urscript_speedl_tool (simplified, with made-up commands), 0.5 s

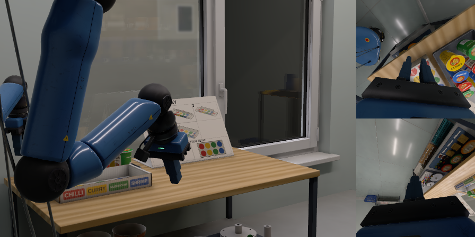R -11 335 1213, 19 90 39, -90 0 44, 0. L -541 370 1705, 1 100 9, 20 -9 98, 24. Base. Camera 1357, 0 16 99, 100 2 0

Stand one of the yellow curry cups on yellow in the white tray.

right: speedl(in_tool([0.000, 0.000, 0.000, 0.00, 0.00, 0.00]), a=5)
right: rq_move(255)
left: speedl(in_tool([0.000, 0.000, 0.000, 0.00, 0.00, 0.00]), a=5)
left: rq_move(189)
set_base([0.026, 0.231, -0.377])
